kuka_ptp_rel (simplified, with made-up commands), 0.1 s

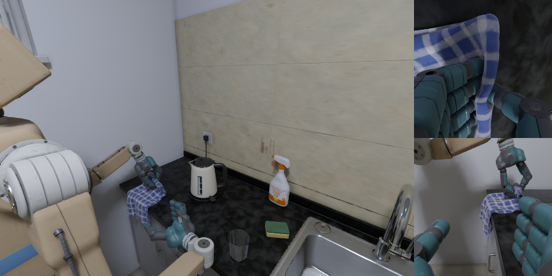R joints -4 11 87 98 -81 -7, 393 -67 885, 17 98 -7, 98 -18 0, 109, tips 0 -69 181, 43 66 184, 14 66 184, -14 66 184, -43 66 184. L joints 24 12 88 17 -91 169, 610 240 862, 33 -11 -94, 89 -30 35, 0, tips 0 14 177, 43 -8 183, 14 -8 183, -14 -8 183, -43 -7 183. Torso joints 585. Camera -59 -652 1515, 76 55 -34, 58 -81 -3

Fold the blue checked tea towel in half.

R: GRIP(110.1)
L: PTP_REL {A1 0.96, A2 -0.12, A3 -1.45, A4 -0.19, A5 0.22, A6 -0.06}
